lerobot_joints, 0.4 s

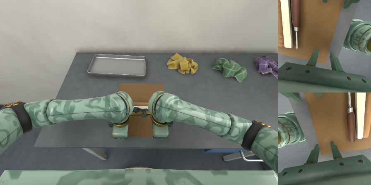R joints 39 24 -69 122 95 -137 44, 294 -73 894, 0 -1 -100, 100 -2 0, 36. L joints 52 26 -82 121 93 -122 40, 292 62 893, 0 0 -100, -100 2 0, 37. Torso joints 393. Base. Head 0 55. Camera 120 0 1419, 57 0 -82, 0 -100 0
{"right_j1.pos": 39.5, "right_j2.pos": 24.4, "right_j3.pos": -69.1, "right_j4.pos": 121.7, "right_j5.pos": 95.3, "right_j6.pos": -137.5, "right_j7.pos": 43.6, "right_grip.pos": 33, "left_j1.pos": 52.0, "left_j2.pos": 25.5, "left_j3.pos": -82.5, "left_j4.pos": 120.8, "left_j5.pos": 93.0, "left_j6.pos": -121.7, "left_j7.pos": 40.4, "left_grip.pos": 33, "t1.pos": 393.1, "forward.pos": 0.0, "left.pos": 0.0, "turn_left.pos": 0.0, "pan.pos": 0.0, "tilt.pos": 55.0}

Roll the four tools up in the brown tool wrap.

{"right_j1.pos": 36.8, "right_j2.pos": 23.9, "right_j3.pos": -67.9, "right_j4.pos": 118.9, "right_j5.pos": 90.3, "right_j6.pos": -134.6, "right_j7.pos": 38.3, "right_grip.pos": 33, "left_j1.pos": 50.0, "left_j2.pos": 25.2, "left_j3.pos": -81.6, "left_j4.pos": 116.9, "left_j5.pos": 89.5, "left_j6.pos": -119.1, "left_j7.pos": 35.5, "left_grip.pos": 33, "t1.pos": 393.0, "forward.pos": -0.2, "left.pos": 0.2, "turn_left.pos": 0.0, "pan.pos": 0.0, "tilt.pos": 55.0}
